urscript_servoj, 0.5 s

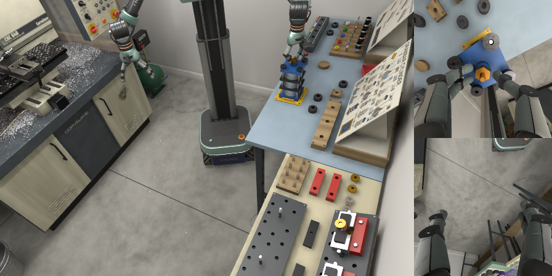R joints 7 41 118 45 -111 -70, 438 -361 1097, 12 2 -99, 0 100 2, 126, tips 0 -75 146, 12 74 147, -12 74 147. L joints 1 46 114 49 -108 135, 405 393 1061, 0 0 -100, 45 -89 0, 34, tips 0 26 146, 12 -26 147, -12 -25 147. Torso joints 892. Base. Camera 1573 85 1866, -67 -11 -74, 1 99 -15
servoj([0.1211, 0.7069, 2.0607, 0.7935, -1.9318, -1.2287]) # right
rq_move(0) # right
set_thumb([0.000, -0.075, 0.146]) # right
set_index([0.012, 0.074, 0.147]) # right
set_middle([-0.012, 0.074, 0.147]) # right
servoj([0.0196, 0.7964, 1.9955, 0.8510, -1.8793, 2.3547]) # left
rq_move(186) # left
set_thumb([0.000, 0.026, 0.146]) # left
set_index([0.012, -0.026, 0.147]) # left
set_middle([-0.012, -0.025, 0.147]) # left
set_torso([0.892])
set_base([0.000, 0.000, 0.0000])

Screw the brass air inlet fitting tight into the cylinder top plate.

servoj([0.0199, 0.7959, 1.9951, 0.8508, -1.8797, 2.3513]) # left
rq_move(222) # left
set_thumb([0.000, 0.016, 0.144]) # left
set_index([0.012, -0.015, 0.146]) # left
set_middle([-0.012, -0.016, 0.146]) # left
